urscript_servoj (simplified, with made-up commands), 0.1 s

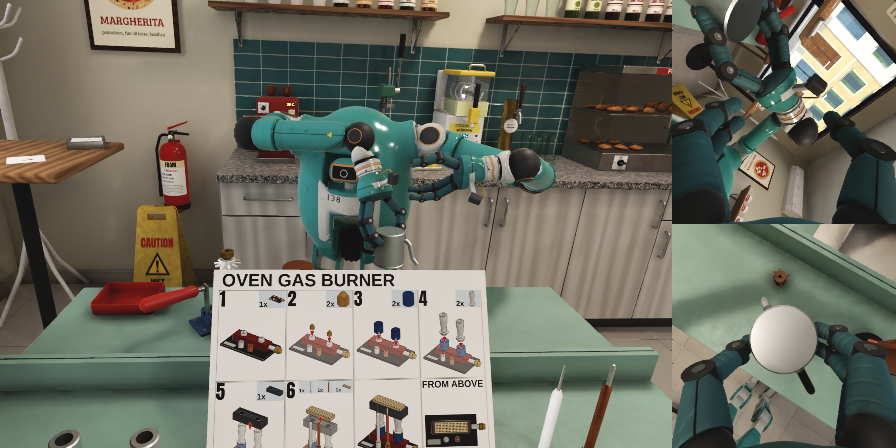R joints 103 26 -71 82 80 -68 124, 523 138 199, 34 37 -87, 73 -68 0, 58, tips 0 -39 145, 12 37 147, -12 36 147. L joints 48 73 -21 96 -31 61 -26, 475 188 325, 12 -98 -17, 62 -6 78, 89, tips 0 54 145, 12 -53 147, -12 -53 147. Torso joints 479. Base. Camera 1465 152 570, -93 -13 -35, -15 99 4
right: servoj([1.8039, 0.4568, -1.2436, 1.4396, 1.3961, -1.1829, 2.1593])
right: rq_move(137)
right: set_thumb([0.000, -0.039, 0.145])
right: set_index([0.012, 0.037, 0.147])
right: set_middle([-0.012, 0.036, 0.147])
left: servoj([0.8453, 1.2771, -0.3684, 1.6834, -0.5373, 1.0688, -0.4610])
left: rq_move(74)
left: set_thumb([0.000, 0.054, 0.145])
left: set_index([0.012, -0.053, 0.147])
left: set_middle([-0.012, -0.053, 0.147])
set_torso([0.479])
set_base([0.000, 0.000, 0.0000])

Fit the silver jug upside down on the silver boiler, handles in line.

right: servoj([1.8030, 0.3924, -1.2484, 1.3376, 1.3884, -1.1648, 2.1179])
right: rq_move(167)
right: set_thumb([0.000, -0.020, 0.142])
right: set_index([0.012, 0.022, 0.145])
right: set_middle([-0.012, 0.022, 0.144])
left: servoj([0.8451, 1.2773, -0.3683, 1.6843, -0.5372, 1.0682, -0.4609])
left: set_thumb([0.000, 0.053, 0.145])
